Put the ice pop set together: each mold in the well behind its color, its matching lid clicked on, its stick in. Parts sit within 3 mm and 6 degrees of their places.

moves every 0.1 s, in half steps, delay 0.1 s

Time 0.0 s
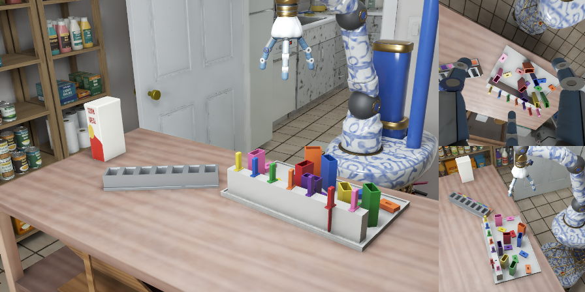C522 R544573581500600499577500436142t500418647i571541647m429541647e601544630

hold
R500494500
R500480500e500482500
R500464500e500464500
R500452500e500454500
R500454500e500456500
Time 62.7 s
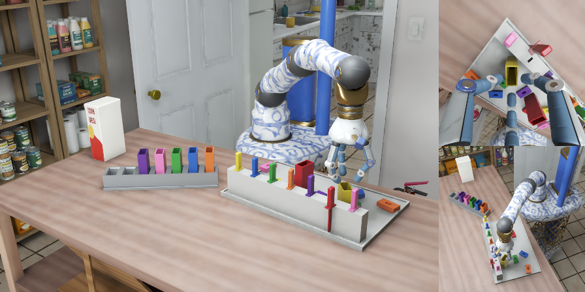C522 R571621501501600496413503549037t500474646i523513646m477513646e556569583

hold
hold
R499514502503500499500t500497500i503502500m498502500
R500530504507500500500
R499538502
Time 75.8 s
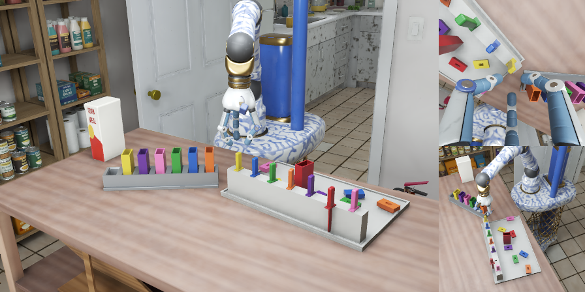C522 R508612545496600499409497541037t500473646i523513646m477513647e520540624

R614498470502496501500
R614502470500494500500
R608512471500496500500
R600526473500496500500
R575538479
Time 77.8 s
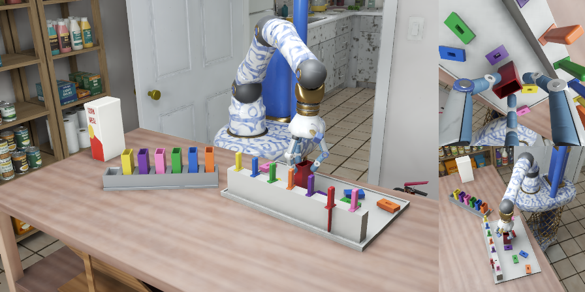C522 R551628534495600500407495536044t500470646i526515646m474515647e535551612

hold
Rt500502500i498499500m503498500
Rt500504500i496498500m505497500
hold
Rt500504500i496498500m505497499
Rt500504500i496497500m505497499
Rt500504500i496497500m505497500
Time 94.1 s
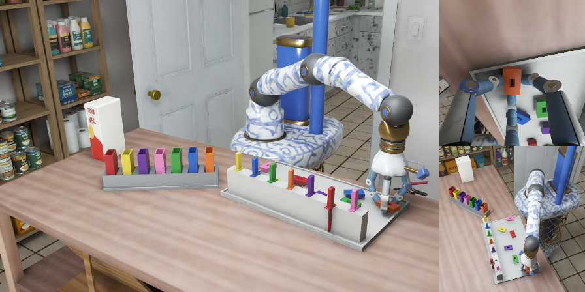C522 R602647514501600499401501490030t500477646i520512646m481511646e567577587

R479456511500504500500
R450446523500508500500
R422450534500512500500
R405454542500516500500
R401458544503516499500
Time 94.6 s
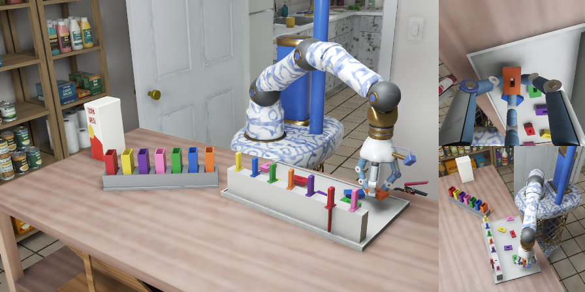C522 R592638518501600499400501495030t500477646i520512646m481511646e561564593

R400462546503516499500
R399466545502516501500
R397466547502518501500
R397466547502518501500
R396466545502516501500
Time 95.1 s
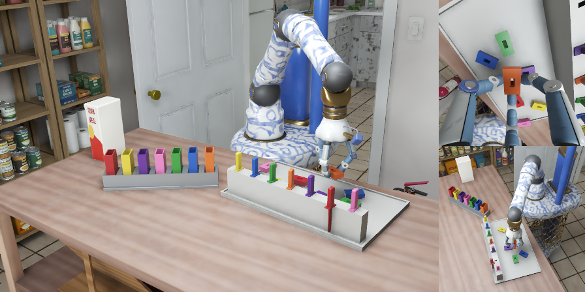C522 R566628529501600499400501510030t500477646i520512646m481511646e548545606

R399466545502516501500
R399468545502516501500
R399468545502516501500
R399466545502516501500
R400466546502516501500
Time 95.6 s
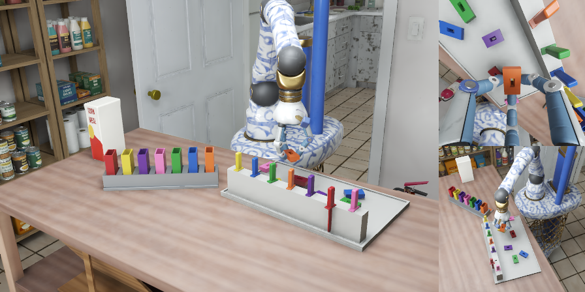C522 R542621540501600499403501523030t500477646i520512646m481511646e539536620

R400468546502516501500
R399468545502516501500
R399470545502518501500
R399470545502518501500
R397478547502516501500
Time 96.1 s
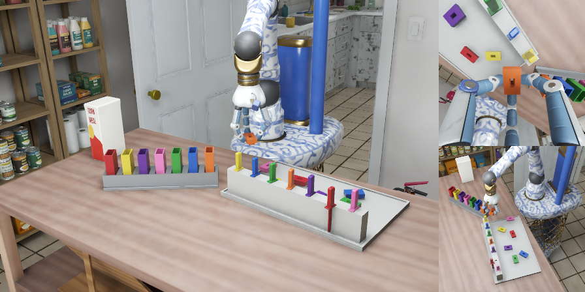C522 R516613552501600499407501537030t500477646i520512646m481511646e532532630

R397490547502516501500
R408518541502514501500
R425542533502512501500
R456552522501508503500
R482546510
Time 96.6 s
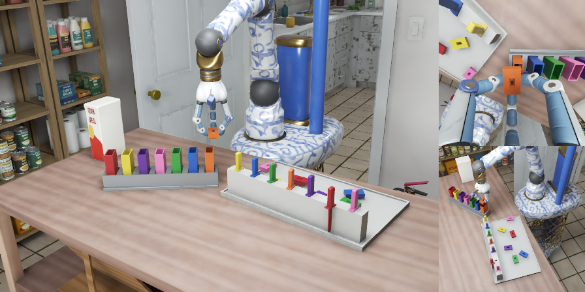C522 R489613564501600500414500551030t500477646i520512646m481511646e527531632

R496526502
hold
R501500498500500500500
hold
hold
hold
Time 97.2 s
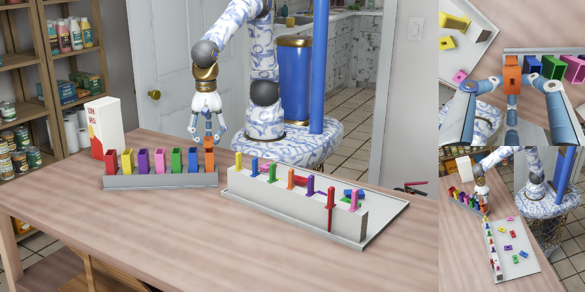C522 R486620565500600500415500552030t500477646i520512646m481511646e526532631

R501504503497500501500
R502508504t500509496i488493494m509494496
R502508504496502500500
R503508502
R501512503
R501516503
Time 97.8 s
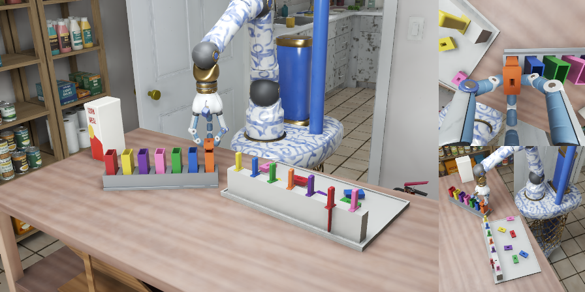C522 R487621565500600498415501553030t500477646i520512646m481511646e527532632

R500514500
R500510500
R500506500
Ri490492495
hold
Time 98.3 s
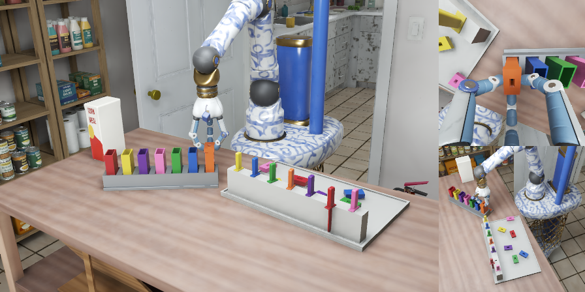C522 R487624566500600498415501553030t500477646i520512646m480511646e526532631

hold
Rt500504498i495496497m505497498
Rt500501500i499500500m500500501
Rt500499500i501501500m499501500
Rt500499500i501501500m498501500
Rt500498500i502501500
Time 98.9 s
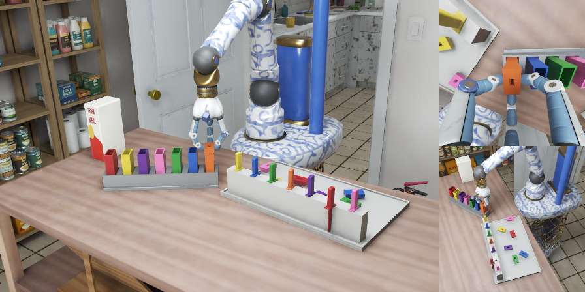C522 R487624566500600498415501553032t500476646i521513646m480511647e526532631

Rt500497500i502501500m497501500
Rt500494500i505503500m494503500
Rm495504500
Rt500496500m496503500
hold
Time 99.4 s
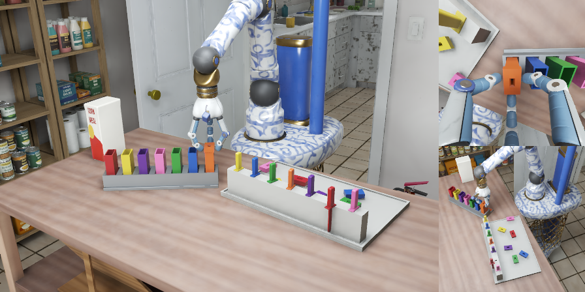C522 R487625566500600498415501553043t500470646i525515646m475514646e526532631

hold
hold
R500490500
R500474500
R500468500
R500474500
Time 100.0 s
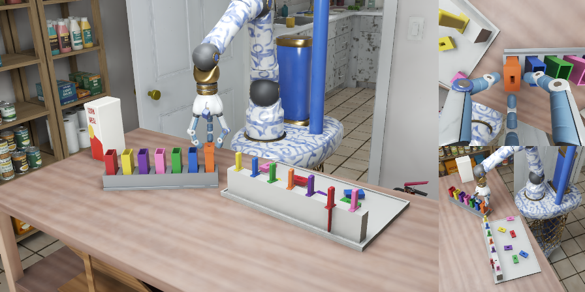C522 R487621566500600498415501553047t500468646i527516646m473515646e527532632

R500486488497500501500
R499496468494498501500
R499500457493496500500
R498502454494496498500
R500504467494498498500
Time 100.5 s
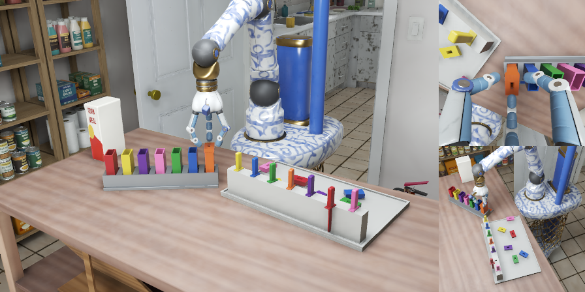C522 R487619559500600494414503551047t500468646i527516646m473516646e526532630

R499512483
R500520496
R500524500
R500528500
R501532498m496502503
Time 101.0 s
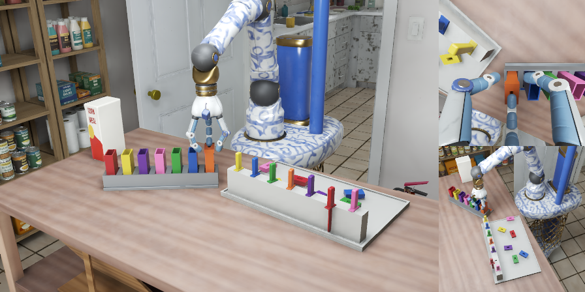C522 R487621556500600493414504551044t500468646i527516646m477513643e525533627

R499532497m493504506
R499532494m491505508
R500530493m489506509
Rm487508510
R501514491m485509511
R501488491m483510512
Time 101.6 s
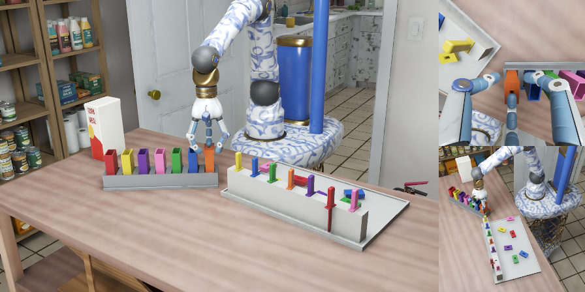C522 R487623557500600494414503551042t500468646i527516646m479512640e525534626

R500472493
R501472498m487507506
R500480512498500499500
R500492531504500500500m506497497
R498502544509500501500m509495495
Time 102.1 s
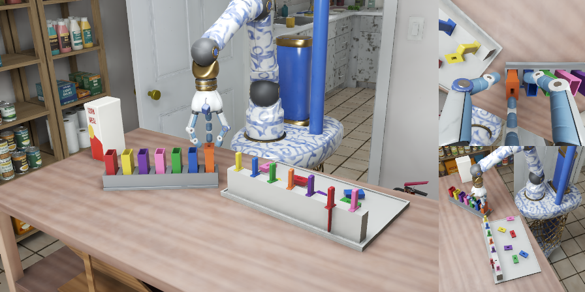C522 R487617556500600493414504551055t500468646i527516646m463521652e526533628

R500504545509500501500m509495495
R500504533507500500500
R501500517
hold
hold
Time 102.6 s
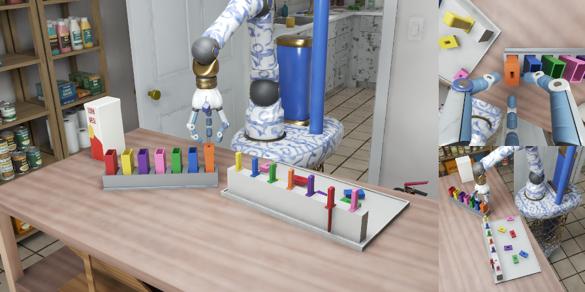C522 R487618565500600499414501551047t500468646i527516646m472516647e527531633

hold
hold
R500516500501502498500
R500530500
R498534499
R500528500
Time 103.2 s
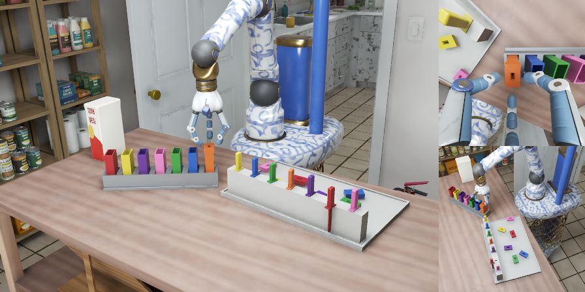C522 R487621565501600499414501551047t500468646i527516646m472516647e526532631

R499516502
hold
R500500500
hold
Rt500502500i499499500m502498500
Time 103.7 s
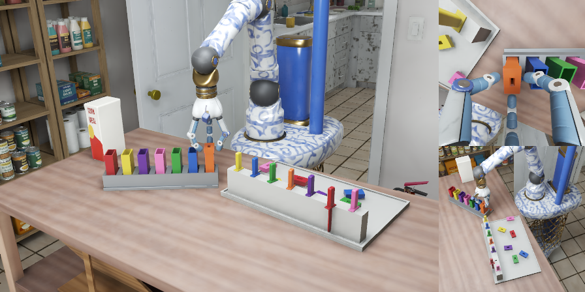C522 R487624565501600499414501551047t500468646i527516646m472516647e526532630

Rt500504500i497498500m504497500
Rt500504500m504497500
Rt500504500i497498500m505498500
Rt500504500i497498500m505498500
Rt500504500i497498500m505498500
Rt500504501i497498501m504497500
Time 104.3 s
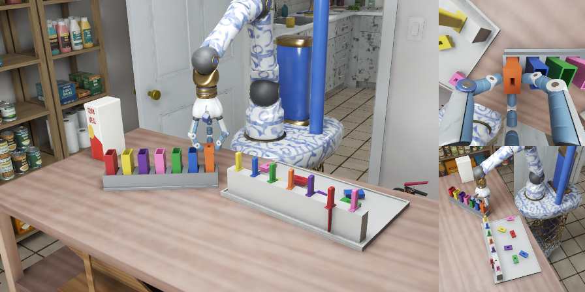C522 R487624565501600499414501551037t500474646i524514646m478513647e526532630

Rt500504501i497498501m504497500
Rt500501500i499499500m502499499
Rt500504498i495497497m506496497
Rt500507496i490494495m511494495
Rt500510495i488493494m513493494
Rt500509496m512493494
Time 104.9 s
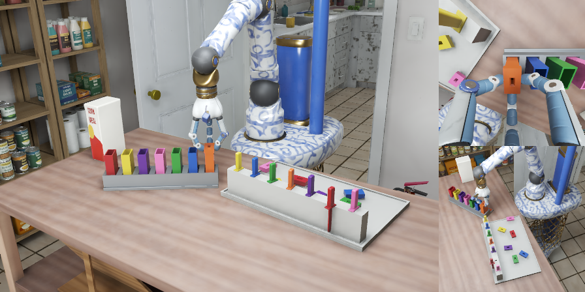C522 R487624565501600499414501551030t500477646i521512646m482511646e526532630

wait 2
R500492500m510494495
R500484500
R500482500
R500486500
R500490500
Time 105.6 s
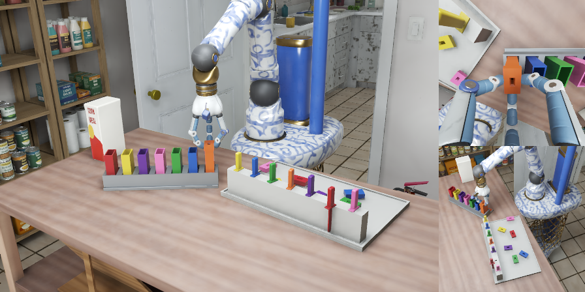C522 R487622565501600499414501551029t500478646i521512646m482511646e526532631

hold
hold
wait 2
R499508502
R499516502
R498518503
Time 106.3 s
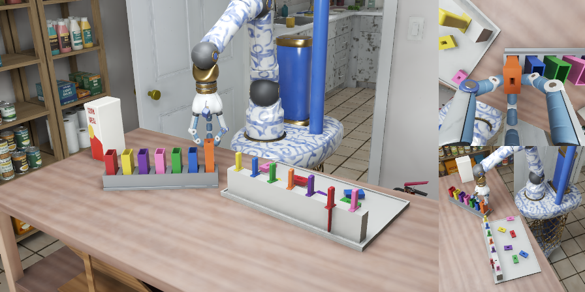C522 R487621565501600499414501551029t500478646i521512646m482511646e526532631

R498516503
R499510502
R500504500
hold
hold
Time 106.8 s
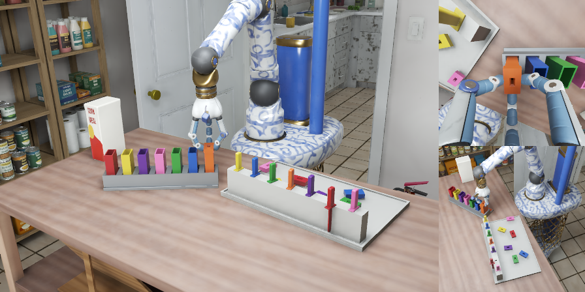C522 R487625566501600499414501551029t500478646i521512646m482511646e526532630

Rt500504499i494497498m505497498
Rt500499500i499500500m501500500
Ri501500500m499500500
Rt500498500i502501500m499501500
Rt500498500i502501500m498501500
Rt500497500i502501500m498501500
Rt500493500i506503500m493504500
Ri505502500m493504500
Ri503502500
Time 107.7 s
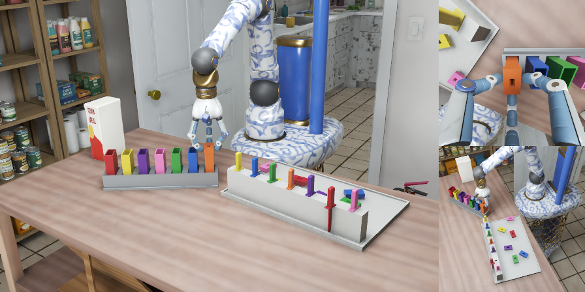C522 R487625566501600499414501551041t500471646i525515646m477514646e526532630

hold
hold
hold
R500488500
R500468500
R512452496500496500500
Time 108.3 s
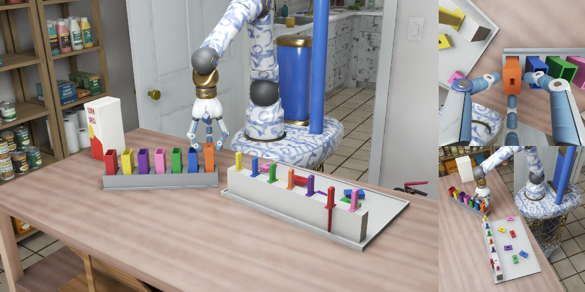C522 R487625566501600499414501551047t500468646i527516646m473516646e526532631

R531444489500486500500
R551452480500476500500
R568474472503468499500
R577494468503464499500
R581506468503462499500
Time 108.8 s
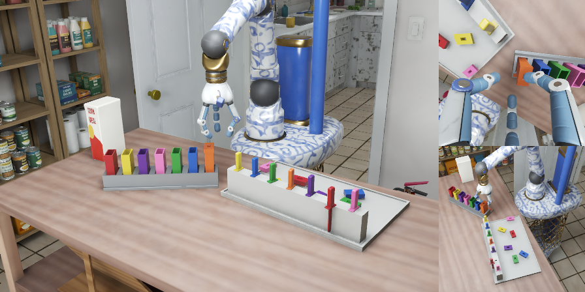C522 R496613562500600500407500538047t500468646i527516646m473516646e529531634

R580510470501462498500
R580514470501464498500
R579516469501464498500
R581518468503462499500
R580516470504462498500
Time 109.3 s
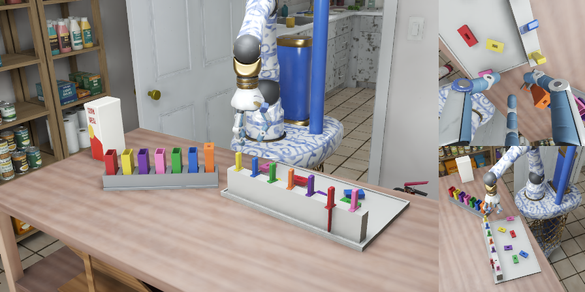C522 R517616554500600502400500505047t500468646i527516646m473516646e532532630

R579516469502464497500
R579516469501464498500
R579516469501462498500
R581518468502462497500
R581518468502462497500
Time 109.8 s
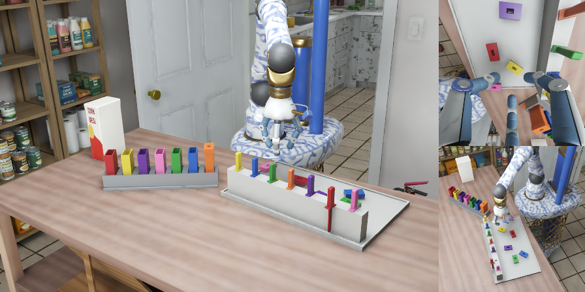C522 R538620546500600504404501471047t500468646i527516646m473516646e536535621

R579516469502464497500
R580516470501464498500
R580518470501462498500
R579518469500462496500
R580522467500464496500
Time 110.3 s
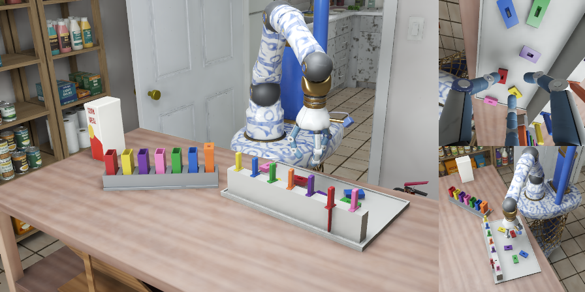C522 R559624538499600507419503441047t500468646i527516646m473516646e542542610

R579526469502464497500
R577538471502464497500
R574550473500466496500
R553554479499476497500
R530550490501486498500
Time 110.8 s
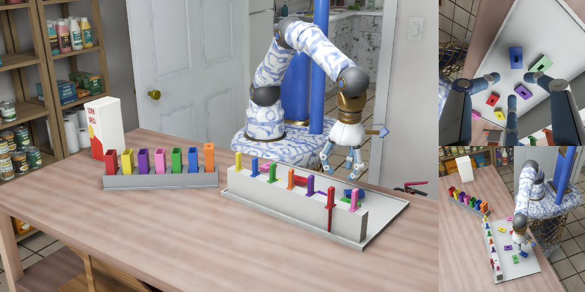C522 R578632531500600509440507420047t500468646i527516646m473516646e550553598

R509534496
R500516500
R499504502498500499500
hold
hold
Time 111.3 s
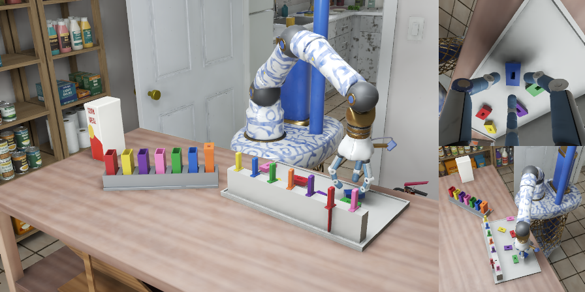C522 R583641529500600509448508415047t500468646i527516646m473516646e552557595

hold
R500512500498500499500
R499528502498502499500
R499534502
R500528500
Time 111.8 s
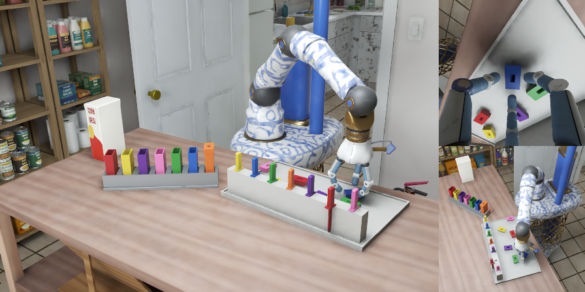C522 R583644529501600508447507415047t500468646i527516646m473516646e552557595

R499516502
R499506502
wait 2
Rt500504500i497498500m504497500
hold
Rt500504500
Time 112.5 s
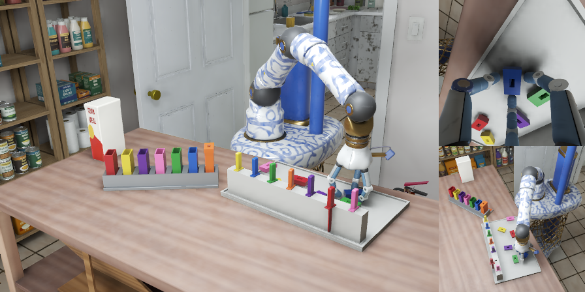C522 R583647529501600508447507415047t500468646i527516646m473516646e552558594

Rt500504500i497498500m504498500
Rt500504500i497498500m504498500
Rt500504500i497498500m504498500
Rt500504500i497498500m504498500
Rt500502500i497498500m504498500
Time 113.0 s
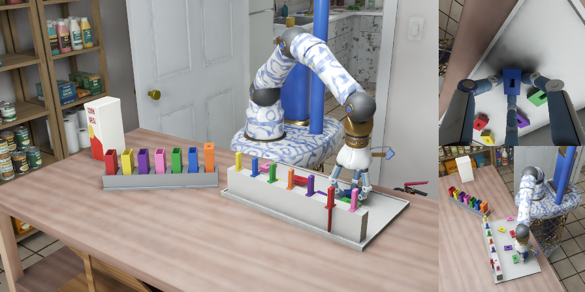C522 R583647529501600508447507415033t500476646i522513646m479512647e552558594

Rt500501500i499499500m501499500
Rt500504499i495497498m505497498
Rt500507497i491494496m509494495
Rt500509496i489494495m511494494
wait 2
R497478501i489493495m510494496
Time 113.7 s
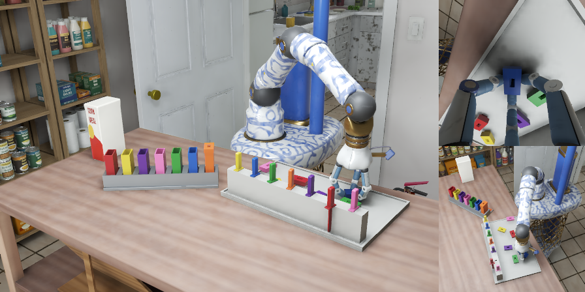C522 R583647529501600508447507415029t500478646i521512646m482511646e552558594

R489454503498504499500
R466436512498514499500
R441432519500524500500
R422440526499532502500t500508497m510494495
R413452530499536502500
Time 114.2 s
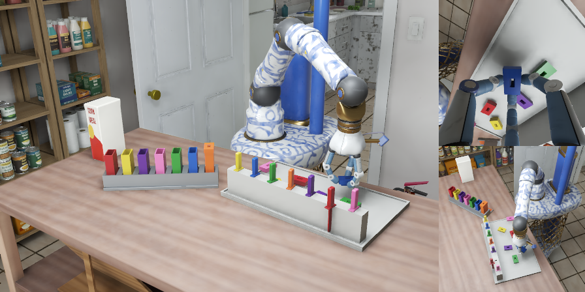C522 R577636531502600507440507420029t500478646i521512646m482511646e548551600

R410462531500536500500
R410468531500536500500
R410472531502538501500
R412472532502538501500
R410474531500536500500
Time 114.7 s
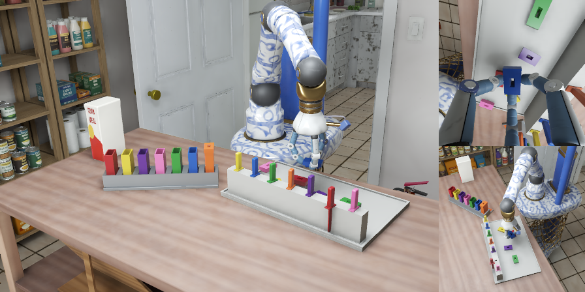C522 R554626539504600505417506444029t500478646i521512646m482511646e539540612

R410474531500536500500
R410474531500538500500
R411474529502538501500
R410472531502536501500
R410472531502536501500
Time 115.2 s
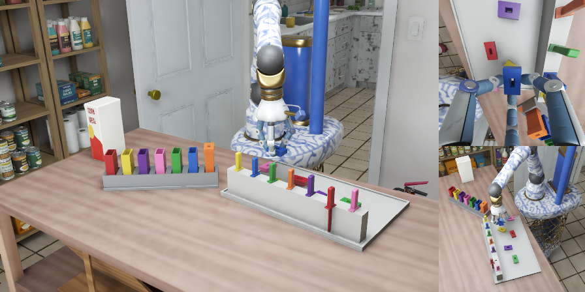C522 R533620546506600503404507472029t500478646i521512646m482511646e533535622

R410474531500536500500
R412474532500536500500
R412474532503538499500
R411474529503538499500
R411476529503536499500
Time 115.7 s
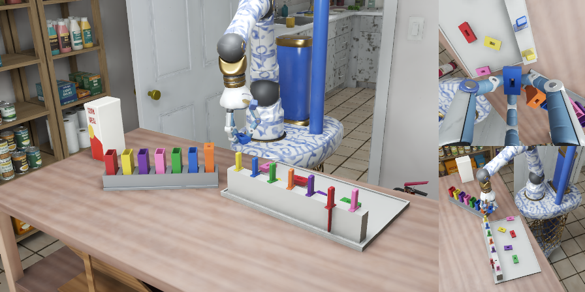C522 R507613555508600502401507508029t500478646i521512646m482511646e528533628

R410480531502536501500
R412488532502536501500
R413500530501536498500
R421524528501532498500
R434548522503526499500
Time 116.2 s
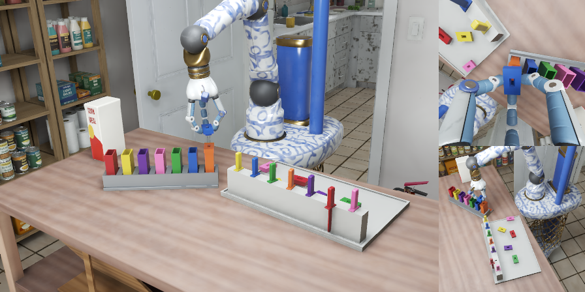C522 R484609563509600500409509540029t500478646i521512646m482511646e522533629

R461552513502516501500
R485544505
R498524503
hold
R500500500
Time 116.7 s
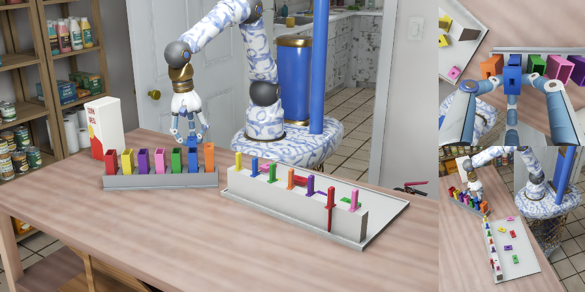C522 R474619566510599500415508552029t500478646i521512646m482511646e519535625

hold
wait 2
R502504501497502501500
R502508501m509494496
R500508500497502501500
R500510500497502501500
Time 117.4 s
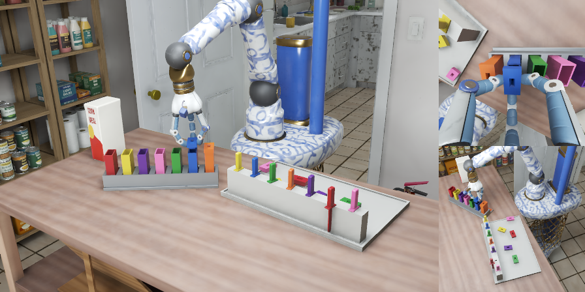C522 R475621566509600499415509552029t500478646i521512646m482511646e519535626

R500514500
R500516500
R500514500
R500510500
hold
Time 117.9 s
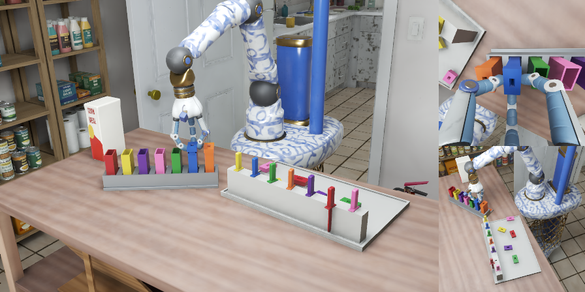C522 R475624566509600498415509553029t500478646i521512646m482511646e519535625

R500502500
hold
hold
Rt500506498i492494496m507495497
Rt500502499i497498499m502498499
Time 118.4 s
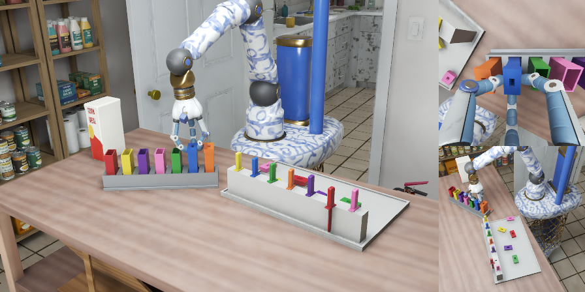C522 R474625566509600498415509553029t500478646i521512646m482511646e519535625

Rt500499500i501500500m499500500
Rt500499500i501501500m499501500
Rt500499500i502501500m499501500
Rt500498500i502501500m498502500
Rt500496500i503502500m497502500
Rt500497500
Rt500498500i501501500m496502500
Rt500499500
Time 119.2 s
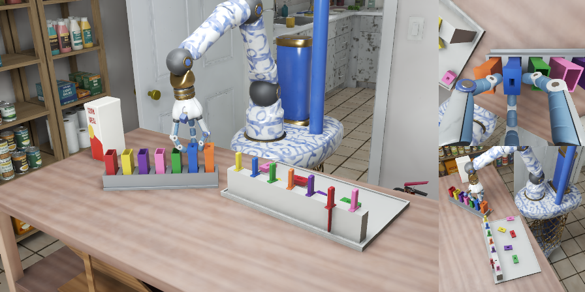C522 R475625566509600498415509553039t500472646i525514646m478513646e519535625

Rt500499500
Rt500499500
R500496500
R500482500t500499500
R500470500
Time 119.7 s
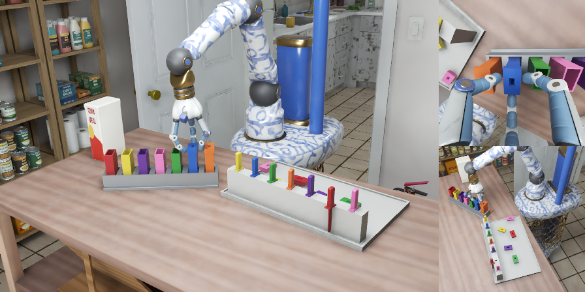C522 R475624566509600498415509553042t500471646i525515646m475514646e519535625

R500472500i501500500
R499480497499500502500
R501490479497498505500
R502496463494498510500
R500498455494498513500
